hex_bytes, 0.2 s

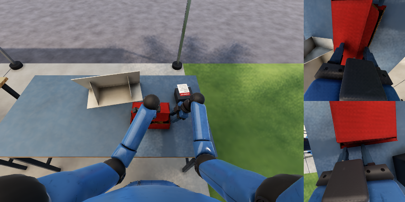R 131 769 429, -47 88 1, 0 -1 100, 41. L 0 711 430, 1 94 33, -2 33 -94, 61. Base. Head 0 54. Camera 1634, 0 81 59, 100 0 0

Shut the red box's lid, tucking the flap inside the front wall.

8008008008008008008CD7F57EA82978C7F88075B9800800800800800
